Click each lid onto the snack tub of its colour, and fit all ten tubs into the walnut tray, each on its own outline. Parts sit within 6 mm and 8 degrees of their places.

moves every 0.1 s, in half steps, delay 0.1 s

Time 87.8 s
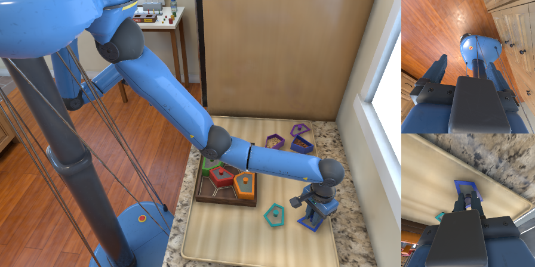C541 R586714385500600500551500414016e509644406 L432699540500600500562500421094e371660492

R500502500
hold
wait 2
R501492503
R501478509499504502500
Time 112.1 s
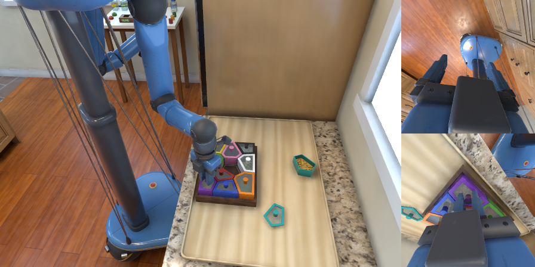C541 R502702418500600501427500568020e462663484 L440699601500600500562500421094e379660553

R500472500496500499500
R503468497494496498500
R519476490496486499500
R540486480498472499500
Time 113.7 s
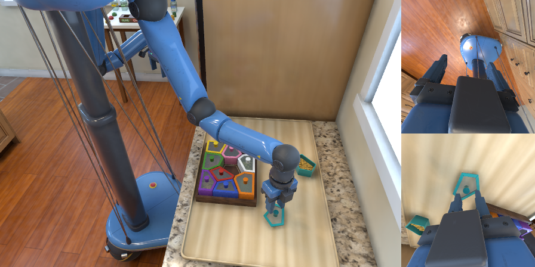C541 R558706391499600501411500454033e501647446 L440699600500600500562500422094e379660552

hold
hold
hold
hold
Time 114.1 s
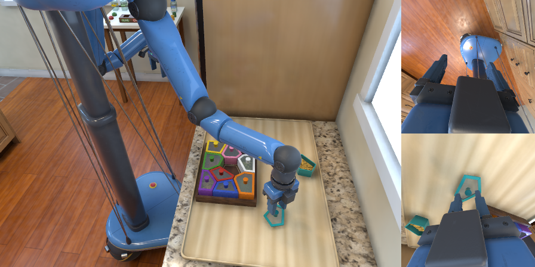C541 R558706390500600500411500454033e500647446 L440699601500600500562500421094e379660553

R501528498
R498552499500500500467
R498540499
R500518500
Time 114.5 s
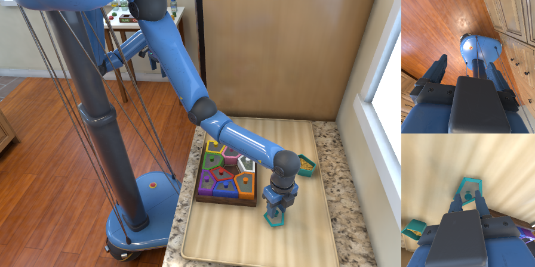C541 R558713390500600500411500454033e501647446 L440699601500600500562500421094e379660553

hold
hold
hold
hold
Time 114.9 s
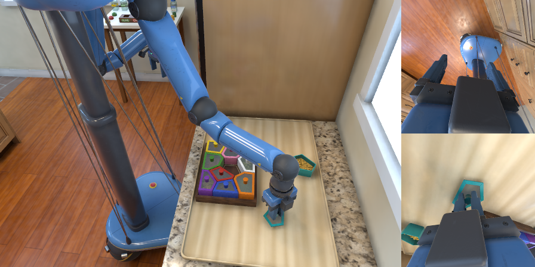C541 R558714390500600500411500454016e501647446 L440699601500600500562500421094e379660553

hold
hold
R501486503500498500500
R505470509500494500500
R521452528500484500500
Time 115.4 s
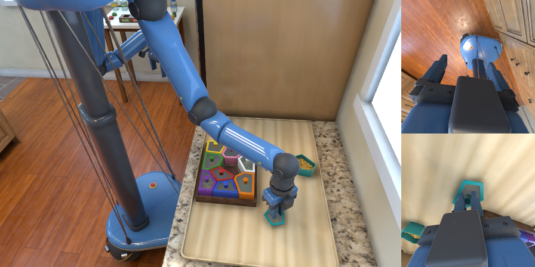C541 R558711391500600500412500452016e501647446 L440699601500600500562500421094e379660553

R541442549500472500500
R560448571502458501500
R575462588502450501500
R581480595500446500500
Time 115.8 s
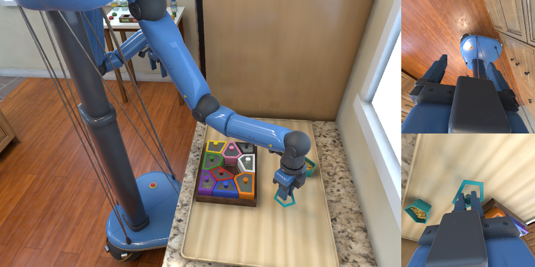C541 R573700409500600500434500425016e506647452 L440699601500600500562500422094e379660553

R578494596500444500500
R575500592500448500500
R570500584501454498500
R551500561503464499500
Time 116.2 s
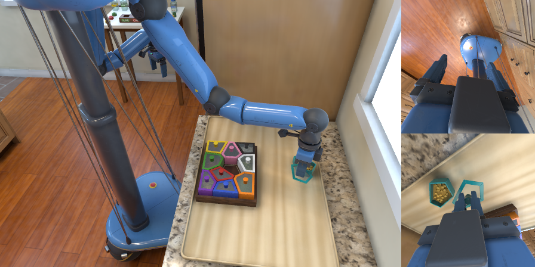C541 R588700428500600500467500406016e514644459 L440699601500600500562500421094e379660553

R532500539503478499500
R514498519500490500500
hold
hold
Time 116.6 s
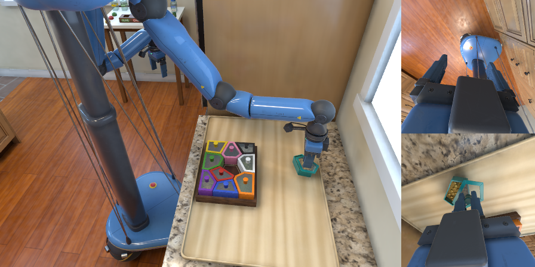C541 R591699432500600500474500404016e517643461 L440699601500600500562500421094e379660553

hold
R504506521501500498500
R507512542
R505514541
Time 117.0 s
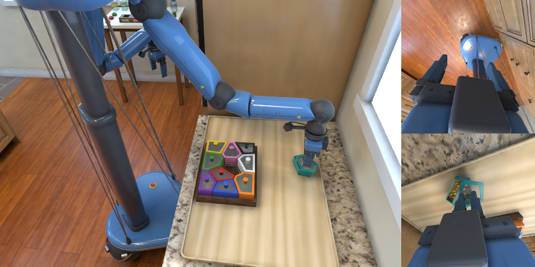C541 R592701436500600500474500404016e517644463 L440699600500600500562500422094e379660552

R503514529
R501514513
R499514502
R501512498
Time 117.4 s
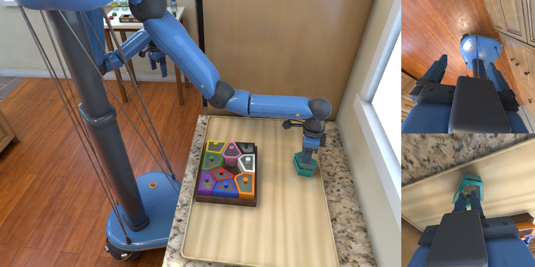C541 R592704440500600500474500404016e516644465 L440699601500600500562500421094e379660553

R501512498
R500514500
R499516502
R499522502
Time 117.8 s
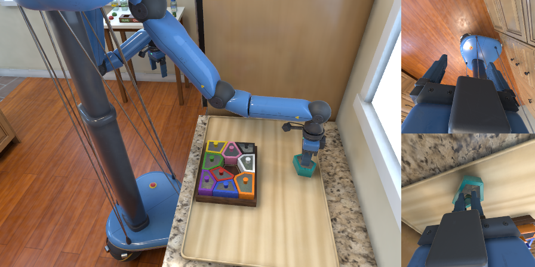C541 R593706440501600500473500404016e517644465 L440699601500600500562500421094e379660552

R499530502
R497532501
hold
hold
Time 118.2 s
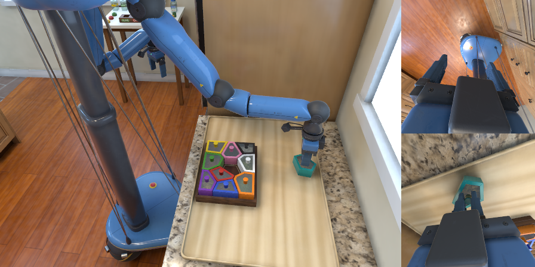C541 R593706440502600500473500404016e517644465 L439699601500600500562500421094e379660552

R497510501
R496488500501504503500
R485452500501518503500
R470416499500536500500
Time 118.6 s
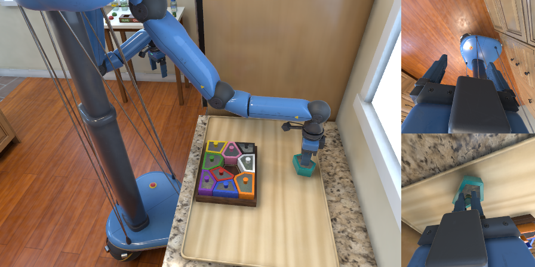C541 R592702440500600500468500405016e515645465 L441699600500600500562500422094e379660553

R445406497500558500500
R428410497500578500500
R420438496500588494500
R420470496499592487500
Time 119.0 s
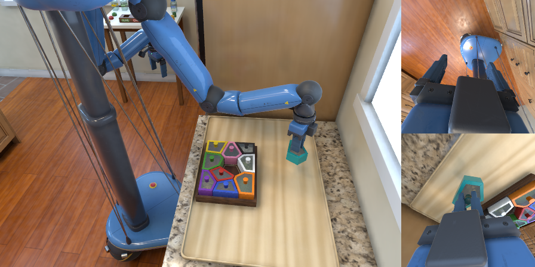C541 R575684439505600499418503443016e505651466 L440699601500600500562500421094e379660553

R420490496500594485500
R420498496503594486500
R418500495504594489500
R419498498506594490500
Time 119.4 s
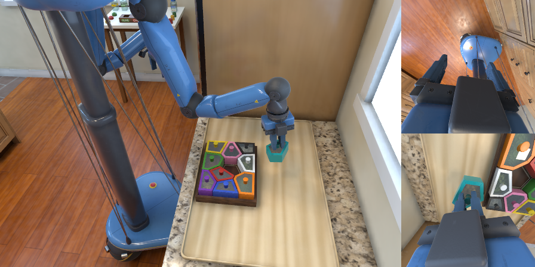C541 R560683438512599495401512503016e487659471 L440699601500600500562500421094e379660553

R422498497508594490500
R422500495510594491500
R424502496510596491500
R424502496510598491500
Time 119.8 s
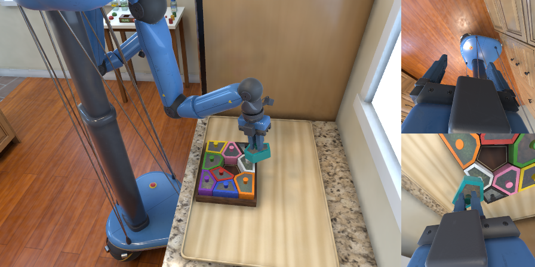C541 R542683437515599492429517569016e472662477 L440699601500600500562500421094e379660553

R424500496512598492500
R428500497512594492500
R441508496510580496500
R457518496510562502500
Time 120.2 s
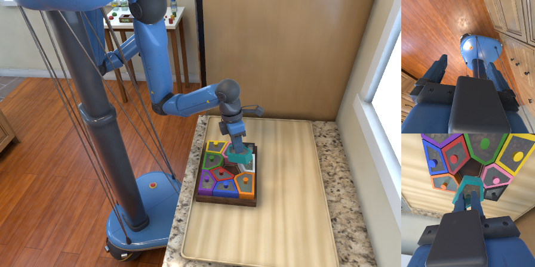C541 R527684436515598490491511599016e462663484 L440699601500600500562500421094e379660553

R475524497509536506500
R493524497506514507500
R501514498
hold
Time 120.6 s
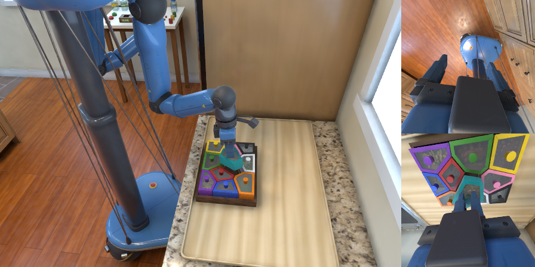C541 R524688435509599493508507599016e461663484 L440699601500600500562500421094e379660553

hold
hold
hold
R500500500
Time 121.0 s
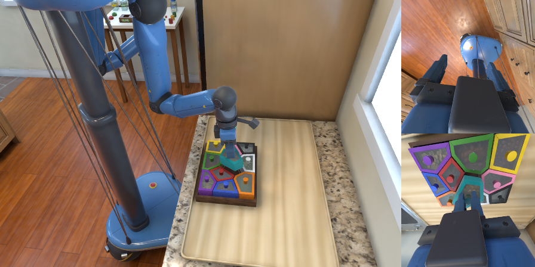C541 R524688435509599493508507599016e461663484 L440699601500600500562500421094e379660553

R500502500
R502508501504500501500
R504514501505498504500
R503524499506498507500
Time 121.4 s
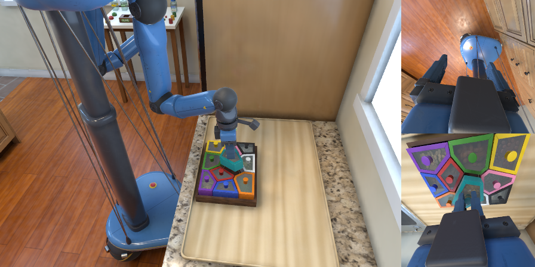C541 R524690435508600495507505600016e462663484 L440699601500600500562500421094e379660553

R503536497507500509500
R503542497507500509500
R503540497505500509500
R501528498
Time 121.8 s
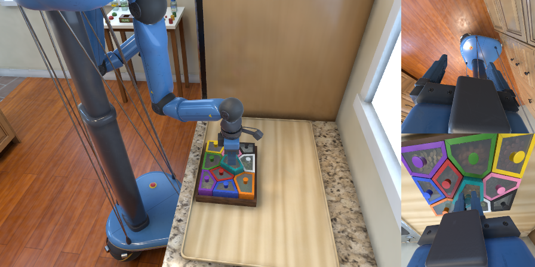C541 R525699435501600500507500600016e464663482 L440699601500600500562500421094e379660553

R499518502502500501510
R499510502502500501504
hold
R500500500
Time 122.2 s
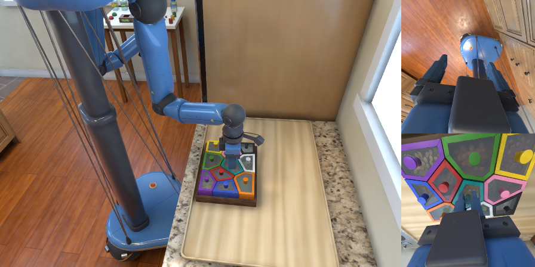C541 R525702435500600501507499600022e464663482 L440699601500600500562500421094e379660553

hold
hold
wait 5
R497500501
hold
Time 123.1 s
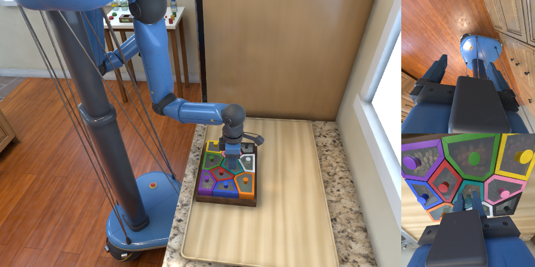C541 R525702435500600501507499600020e464663482 L440699601500600500562500421094e379660553

R500500500
hold
R500496500500500500513
R500480500499500497500
R503458499495500496540
